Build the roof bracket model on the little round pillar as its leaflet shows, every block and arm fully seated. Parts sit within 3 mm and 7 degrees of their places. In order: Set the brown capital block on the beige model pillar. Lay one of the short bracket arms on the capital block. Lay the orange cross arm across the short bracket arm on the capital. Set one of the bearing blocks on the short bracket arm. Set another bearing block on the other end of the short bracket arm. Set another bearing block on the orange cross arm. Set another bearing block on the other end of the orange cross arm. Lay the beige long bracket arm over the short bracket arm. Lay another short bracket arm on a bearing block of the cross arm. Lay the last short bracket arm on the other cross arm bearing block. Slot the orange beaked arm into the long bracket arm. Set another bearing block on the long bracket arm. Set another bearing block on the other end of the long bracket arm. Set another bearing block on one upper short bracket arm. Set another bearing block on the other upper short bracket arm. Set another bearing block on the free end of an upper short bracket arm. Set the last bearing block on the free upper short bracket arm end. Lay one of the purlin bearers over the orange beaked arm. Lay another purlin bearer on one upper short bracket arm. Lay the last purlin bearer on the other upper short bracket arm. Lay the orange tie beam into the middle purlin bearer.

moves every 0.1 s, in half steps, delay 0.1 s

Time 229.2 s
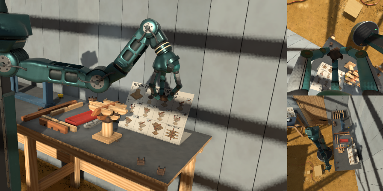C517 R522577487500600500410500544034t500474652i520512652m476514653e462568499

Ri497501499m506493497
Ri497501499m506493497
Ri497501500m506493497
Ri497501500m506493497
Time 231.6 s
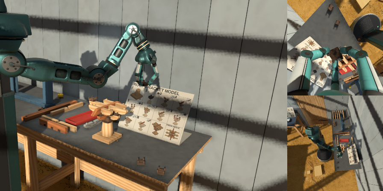C517 R504585564500600500401500513035t500474652i520512652m476514652e450578546

R435528595501486502500i497501499m506493497
R434538588501486502500i497501499m506493497
R435554579501486502500i497501499m506493497
R439570568500488500500i497501499m506493497
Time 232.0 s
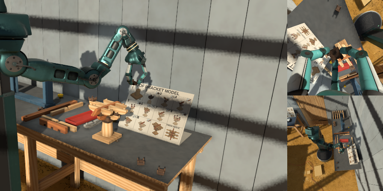C517 R491590584500600500400500504034t500474652i520512652m476514652e440583557

R451586551500490500500i497501500m506493497
R465598536500492500500i497501500m506493497
R481596518i497501499m506493497
R492582506501498502500i497501499m506493497
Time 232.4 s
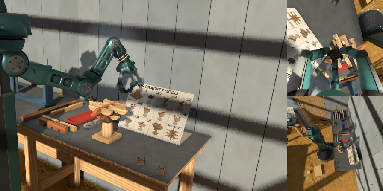C517 R480607595500600500400500496035t500474652i520512652m476514652e430596561

R498550501i497501499m506493497
R500520500i497501499m506493497
Ri497501499m506493497
Ri497501499m506493497
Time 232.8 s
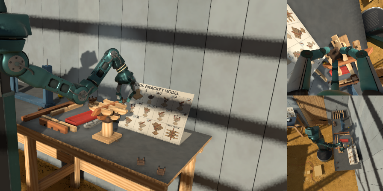C517 R479619596499600500400499495035t500474652i520512652m476514652e427603558

R502500499i497501500m506493497
R504504492499500498500i497501500m506493497
R506510485499502498500i497501500m506493497
R508512481499504498500i497501499m506493497
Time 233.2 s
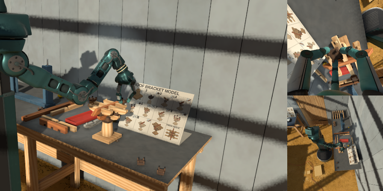C517 R480619595500600500400500495035t500474652i520512652m476514652e427603558

R509514480500506500500i497501499m506493497
R511514479i497501499m506493497
R509514480500504500500i497501499m506493497
R504510486i497501499m506493497
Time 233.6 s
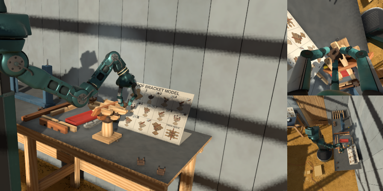C517 R482622591500600500400500498035t500474652i520512652m476514652e428605555

Ri497501499m506493497
Ri497501499m506493497
Ri497501500m506493497
Ri497501500m506493497
R502502499i497501499m506493497
